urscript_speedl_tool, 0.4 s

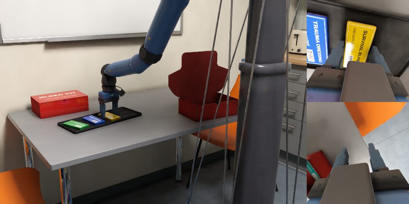R 531 389 1849, -7 97 25, 97 0 26, 50. L -228 513 1602, -4 100 5, 73 0 68, 63. Base. Camera 1265, 0 27 96, 100 0 0

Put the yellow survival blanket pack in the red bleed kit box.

speedl(in_tool([0.000, 0.000, 0.000, 0.00, 0.00, 0.00]), a=5) # right
rq_move(120) # right
speedl(in_tool([0.002, -0.001, -0.027, 0.00, 0.00, 0.00]), a=5) # left
rq_move(115) # left
set_base([0.000, 0.000, 0.000])
